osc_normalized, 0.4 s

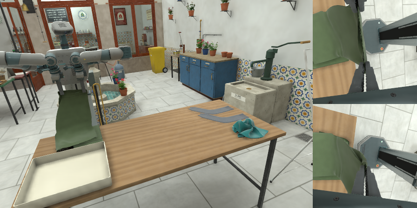R 390 -72 332, -24 1 -97, -97 1 24, 5. L 395 82 323, -24 0 -97, -97 1 24, 6. Base. Camera 1851 146 728, -87 31 -39, 36 93 -7

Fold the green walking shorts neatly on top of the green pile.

[-0.023, 0.084, -0.042, -0.003, 0.010, -0.004, 1.00, -0.033, 0.083, -0.015, -0.005, 0.007, 0.004, 0.90, 0.000, 0.000, 0.000]
